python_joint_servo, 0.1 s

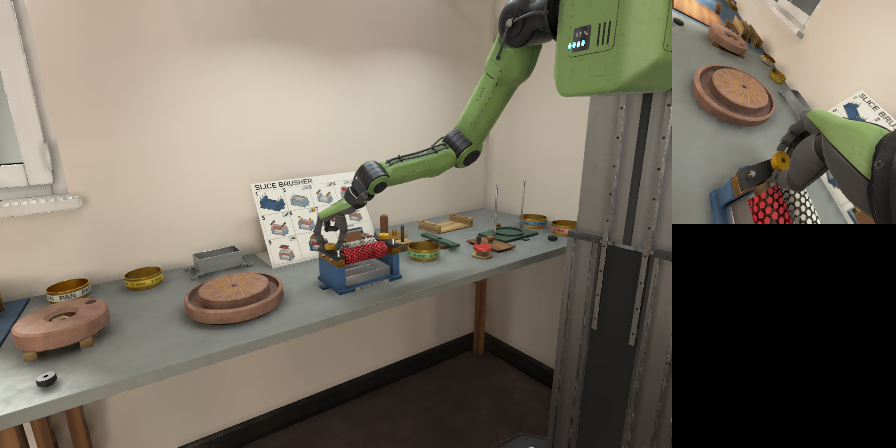R joints -8 38 92 -59 59, 429 -473 124, 3 -10 -99, 69 -71 10, 25, tips 15 28 124, 23 69 125, 6 68 125, -10 40 63. Torso joints 893. Base. Camera 829 452 438, -40 -88 -25, -90 42 -5
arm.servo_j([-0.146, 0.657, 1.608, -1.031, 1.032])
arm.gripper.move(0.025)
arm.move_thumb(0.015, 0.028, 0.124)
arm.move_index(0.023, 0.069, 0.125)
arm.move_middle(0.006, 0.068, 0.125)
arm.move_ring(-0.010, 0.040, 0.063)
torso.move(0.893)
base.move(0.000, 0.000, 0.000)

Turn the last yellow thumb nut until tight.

arm.servo_j([0.011, 0.595, 1.530, -1.354, 1.308])
arm.gripper.move(0.009)
arm.move_thumb(0.016, 0.036, 0.122)
arm.move_index(0.023, 0.065, 0.124)
arm.move_middle(0.006, 0.063, 0.124)
arm.move_ring(-0.010, 0.040, 0.060)
